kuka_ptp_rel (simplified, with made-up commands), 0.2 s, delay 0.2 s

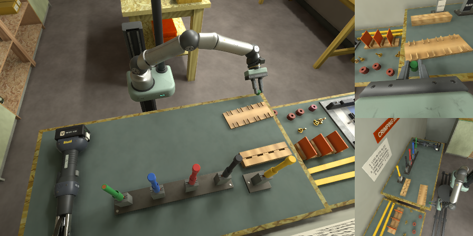R joints -61 48 25 65 -80 76 104, 405 625 1151, 85 0 -53, 0 -100 0, 22. Torso joints 578. Base. Camera 958 38 1938, -51 12 -85, 21 98 1

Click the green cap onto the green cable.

PTP_REL {A1 4.51, A2 -5.43, A3 -0.28, A4 7.18, A5 0.61, A6 -3.46, A7 0.63}
GRIP(16.8)
